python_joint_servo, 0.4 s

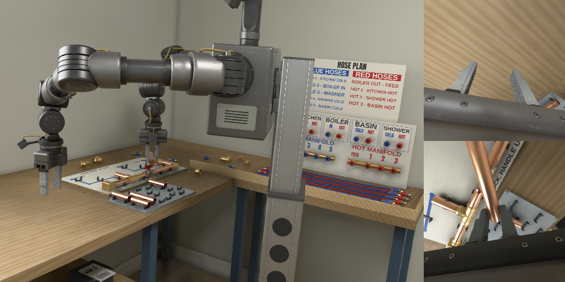R joints 94 27 -119 118 -64 -9 66, 429 -198 90, 0 0 -100, -93 -38 0, 20. L joints 92 29 -115 81 -66 5 -36, 580 278 92, 0 0 -100, 2 -100 0, 60. Torso joints 778. Base. Camera -145 1444 542, 20 -96 -20, -97 -21 7
right.servo_j([1.645, 0.467, -2.085, 2.061, -1.110, -0.159, 1.150])
right.gripper.move(0.020)
left.servo_j([1.600, 0.510, -2.007, 1.421, -1.154, 0.085, -0.625])
left.gripper.move(0.060)
torso.move(0.778)
base.move(0.000, 0.000, 0.000)

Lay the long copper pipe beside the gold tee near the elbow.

right.servo_j([1.662, 0.566, -2.098, 1.883, -1.093, -0.070, 1.201])
right.gripper.move(0.000)
